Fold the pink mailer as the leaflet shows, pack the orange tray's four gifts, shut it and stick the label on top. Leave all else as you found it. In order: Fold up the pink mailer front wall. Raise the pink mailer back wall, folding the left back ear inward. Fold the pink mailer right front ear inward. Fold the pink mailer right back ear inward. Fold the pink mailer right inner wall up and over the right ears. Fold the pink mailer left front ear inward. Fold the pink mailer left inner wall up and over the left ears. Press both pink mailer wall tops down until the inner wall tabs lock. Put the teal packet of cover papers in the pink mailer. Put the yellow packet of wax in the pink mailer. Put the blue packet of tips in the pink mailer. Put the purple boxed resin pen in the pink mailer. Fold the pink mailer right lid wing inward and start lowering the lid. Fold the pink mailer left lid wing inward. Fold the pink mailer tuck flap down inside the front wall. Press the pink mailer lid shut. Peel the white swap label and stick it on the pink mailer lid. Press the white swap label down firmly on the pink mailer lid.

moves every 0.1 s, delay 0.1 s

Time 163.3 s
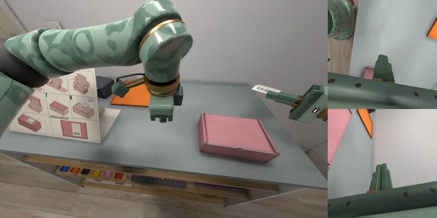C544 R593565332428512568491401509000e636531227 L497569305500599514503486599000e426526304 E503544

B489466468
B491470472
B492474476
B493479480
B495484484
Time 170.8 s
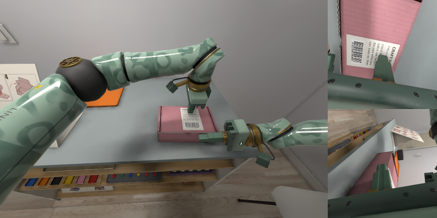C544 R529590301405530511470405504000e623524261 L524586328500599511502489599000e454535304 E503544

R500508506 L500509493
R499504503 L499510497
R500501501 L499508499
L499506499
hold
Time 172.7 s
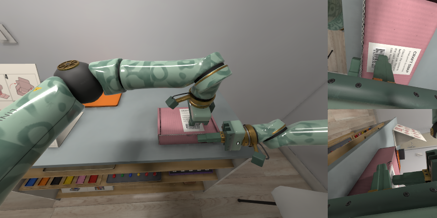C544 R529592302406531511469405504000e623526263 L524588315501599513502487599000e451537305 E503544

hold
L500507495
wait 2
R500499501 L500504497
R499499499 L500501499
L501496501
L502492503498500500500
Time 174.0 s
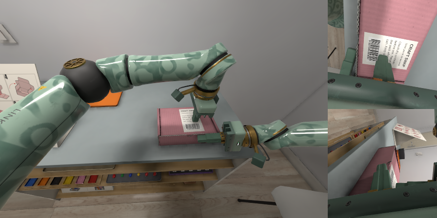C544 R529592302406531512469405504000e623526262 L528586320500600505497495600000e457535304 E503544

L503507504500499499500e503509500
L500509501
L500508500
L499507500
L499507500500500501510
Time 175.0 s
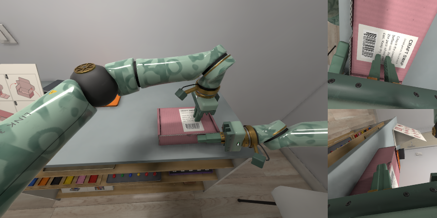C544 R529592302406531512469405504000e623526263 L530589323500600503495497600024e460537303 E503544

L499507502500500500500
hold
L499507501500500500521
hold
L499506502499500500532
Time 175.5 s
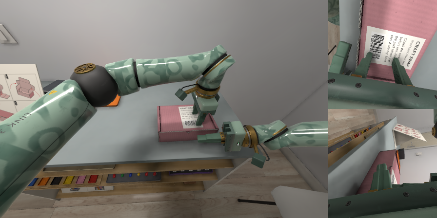C544 R529592302406531512469405503000e623526263 L530589323500600504495496600052e460537303 E503544

hold
hold
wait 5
R501500501
hold
R500501501
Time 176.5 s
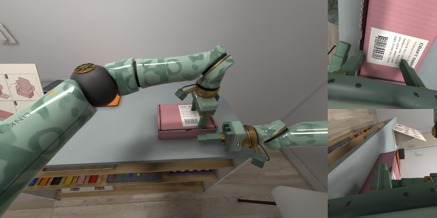C544 R529592302406531512469405504000e623526263 L530589323500600504494496600083e460537303 E503544

hold
hold
L500502500
L500499499
L500495499
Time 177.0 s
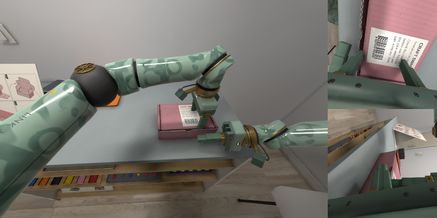C544 R529592302406531512469405504000e623526263 L530588323499600504494496600083e460537303 E503544

L500492500
L500493505500500499500
L501497510501500500497
L503499512
L503500510501500500495
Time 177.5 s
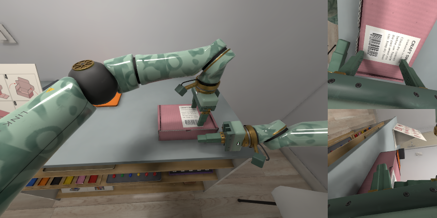C544 R529592302406531512469405504000e623526262 L530586326499600504495496600081e462535302 E503544

L501504506
L500507503
L500509501
L501509499
L500507499
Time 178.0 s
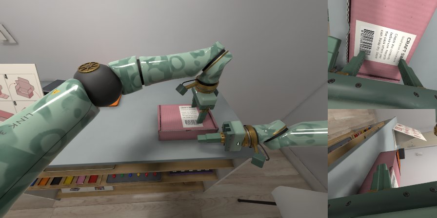C544 R529592302406531512469405504000e623526263 L531588329500600504494496600076e463537302 E503544

hold
L500503500
L500499500
R500499500 L499495500
L497492499500500500497
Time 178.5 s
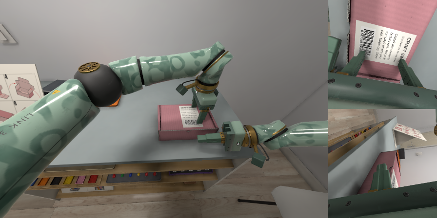C544 R529592302406531512469405504000e623526262 L531588329499600504495496600076e463536302 E503544

L487493498500500500497
L477497499
L473499499
L475501498e473505506
L484504498
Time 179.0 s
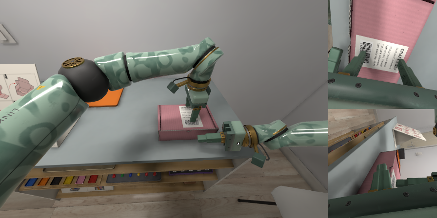C544 R529592302406531512469405504000e623526262 L521586328500600504494496600073e451536305 E503544

L494507499
L499509500
L500508500
L500507500
hold
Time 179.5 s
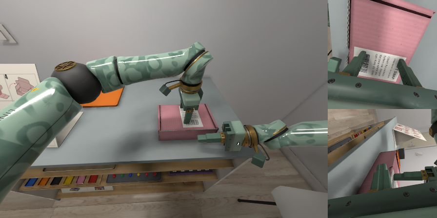C544 R529592302406531512469405503000e623526263 L518588328500600504495496600073e450537306 E503544

hold
R504498499 L500505500
R509495498 L500503500
R513492497 L500502500
R515490497 L500500500
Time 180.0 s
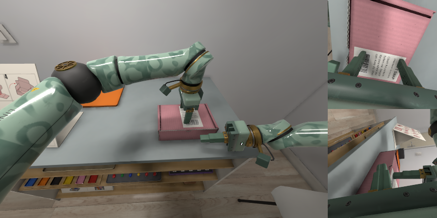C544 R533590301406531512469405504000e625524259 L518588328499600504495496600073e450537305 E503544

R519487498 L500499500
R523484499500500500510 L500497500
R526483499500499500509 L500496500
R526483498500499500507e502485482 L498495498
R526483499 L490491495
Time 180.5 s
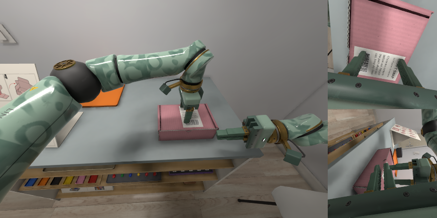C544 R546582300406531512470405504017e627517248 L518587328499600504494496600073e449536305 E503544

R526482499500500500509 L480485491
R526482498 L471479487499501500500
R526482498500500499509 L466476485
R526482499e498488486 L464476485498500500500
R525484499500499500510e498490489 L464476484
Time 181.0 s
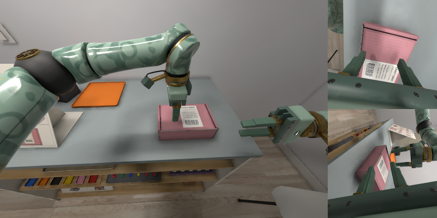C544 R561572300406531513469405504035e628510238 L503576322500600503495497600073e433530305 E503544

R515490500e499494494 L463476484
R505496500500500500505 L464475484498500501500
L463475484
L466477485498501500500
L479486490
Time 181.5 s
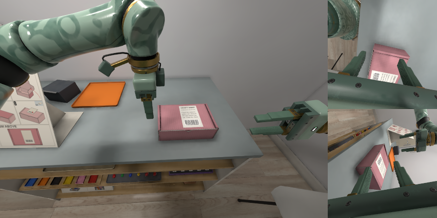C544 R565570300406531512469405504050e628509236 L484563313501600501495499600073e414523300 E503544

L493495496499500501500
hold
hold
hold
hold
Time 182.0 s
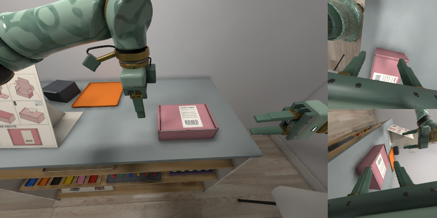C544 R565570300406531512469405504050e628509236 L482562312500600500495500600073e412522299 E503544

R499500499
R499499499
hold
hold
hold
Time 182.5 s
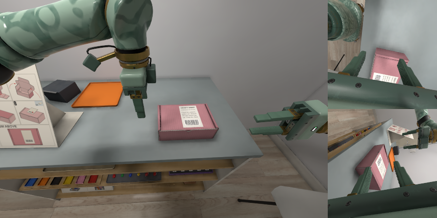C544 R564569300406531512469405504050e628509236 L482562312500600500495500600073e413522299 E503544

hold
hold
hold
hold
hold
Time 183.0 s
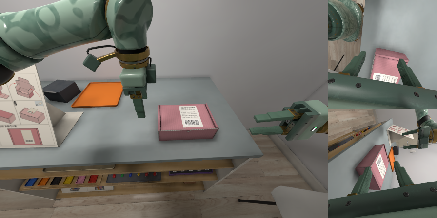C544 R564569300406531512469405504050e628509236 L482562312500600500495500600073e413522299 E503544

hold
hold
hold
hold
hold
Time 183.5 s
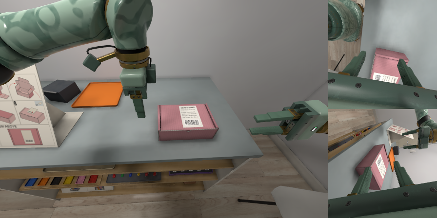C544 R564569300406531512469405504050e628509236 L482562312500600500495500600073e413522299 E503544

done
